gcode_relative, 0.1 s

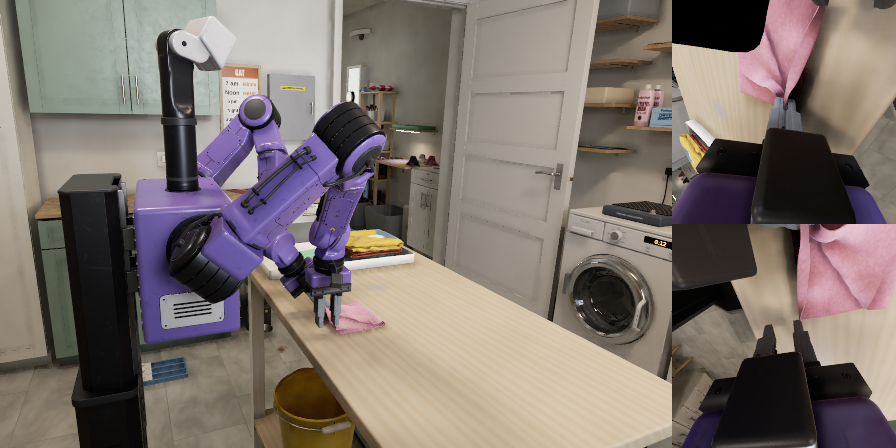R 347 -48 884, 0 2 -100, 100 1 0, 27. L 381 71 866, 58 -6 -81, -82 0 -58, 5. Base. Camera -8 -959 1357, 37 90 -24, 93 -37 2

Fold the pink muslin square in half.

T1 G91 G1 X0.4 Y-1.4 Z3.2 A0.1 B-0.2 C0.5 S27.4
T2 G91 G1 X0.0 Y0.0 Z0.0 A0.0 B0.0 C0.0 S6.8
